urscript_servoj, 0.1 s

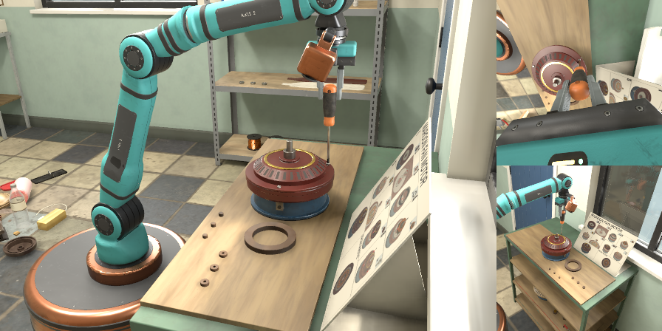R joints 14 15 62 0 102 77, 771 -179 284, 1 0 -100, 100 -1 1, 31. Base. Camera 832 -1323 620, -21 89 -41, 98 21 -4
servoj([0.2467, 0.2692, 1.0866, 0.0009, 1.7767, 1.3383])
rq_move(183)
set_base([0.000, 0.000, 0.0000])

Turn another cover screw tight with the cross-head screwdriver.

servoj([0.2460, 0.2762, 1.0816, 0.0039, 1.7831, 1.9329])
rq_move(255)
